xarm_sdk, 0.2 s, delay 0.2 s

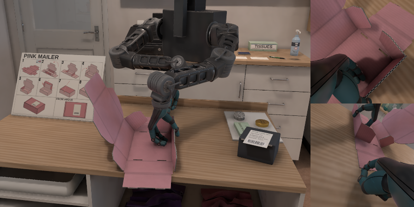R 368 159 11, -5 -1 -100, 98 17 -5, 0, tips 32 78 94, 29 109 121, 5 41 64, -10 38 59. L 632 358 34, -36 48 -80, -32 75 58, 41, tips 15 -19 124, 21 -74 125, 4 -77 125, -12 -75 121. Base. Camera 1467 998 547, -71 -61 -34, -65 76 0
right.set_servo_cartesian([367.9, 159.1, 11.3, -177.2, 0.0, 99.9])
right.set_gripper_position(0)
right.move_thumb(32.4, 77.7, 94.4)
right.move_index(29.0, 109.3, 121.3)
right.move_middle(5.0, 40.6, 64.4)
right.move_ring(-9.9, 37.6, 58.8)
left.set_servo_cartesian([632.5, 358.1, 34.1, 144.0, -6.8, -152.1])
left.set_gripper_position(366)
left.move_thumb(15.1, -19.2, 124.2)
left.move_index(21.2, -74.2, 125.4)
left.move_middle(3.8, -76.9, 125.4)
left.move_ring(-12.3, -74.9, 121.4)
base.move(0.0, 0.0, 0.0)

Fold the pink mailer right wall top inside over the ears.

right.set_servo_cartesian([371.3, 161.9, 9.3, -176.8, 0.1, 99.9])
right.move_thumb(32.3, 77.6, 94.4)
right.move_index(28.7, 110.1, 121.2)
right.move_middle(5.1, 40.0, 65.2)
left.set_servo_cartesian([630.9, 356.9, 31.0, 143.7, -7.0, -152.2])
left.set_gripper_position(363)
left.move_thumb(15.0, -21.3, 123.9)
left.move_index(21.3, -74.0, 125.4)
left.move_middle(3.8, -80.4, 126.4)
left.move_ring(-12.3, -75.3, 121.5)
base.move(-0.1, 0.1, 0.0)
